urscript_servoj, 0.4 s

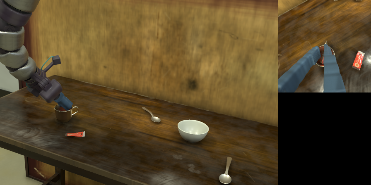R joints -54 25 30 31 -11 -21 157, 479 322 64, 61 30 -73, 39 -92 -5, 14. Torso joints 316. Camera 306 -834 592, 34 86 -37, 94 -34 6
servoj([-0.9422, 0.4291, 0.5230, 0.5475, -0.1842, -0.3709, 2.7338])
rq_move(224)
set_torso([0.316])

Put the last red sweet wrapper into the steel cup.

servoj([-0.7945, 0.3860, 0.4867, 0.5803, -0.1343, -0.3591, 2.5722])
rq_move(215)
